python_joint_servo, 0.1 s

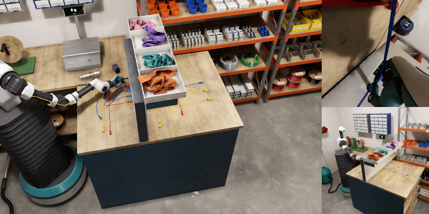R joints 30 11 61 9 -20 -94, 690 -387 71, 71 -67 -21, 62 74 -25, 0, tips 18 36 103, 20 56 106, 6 45 63, -11 43 56, -22 42 51. Torso joints 408. Base. Camera -475 -1733 1691, 51 44 -73, 63 -78 -3
arm.servo_j([0.527, 0.188, 1.069, 0.164, -0.356, -1.648])
arm.gripper.move(0.000)
arm.move_thumb(0.018, 0.036, 0.103)
arm.move_index(0.020, 0.056, 0.106)
arm.move_middle(0.006, 0.045, 0.063)
arm.move_ring(-0.011, 0.043, 0.056)
arm.move_little(-0.022, 0.042, 0.051)
torso.move(0.408)
base.move(0.000, 0.000, 0.000)

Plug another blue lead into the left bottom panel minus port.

arm.servo_j([0.561, 0.200, 1.022, 0.197, -0.336, -1.685])
arm.move_thumb(0.020, 0.049, 0.099)
arm.move_index(0.021, 0.043, 0.101)
arm.move_ring(-0.010, 0.042, 0.056)
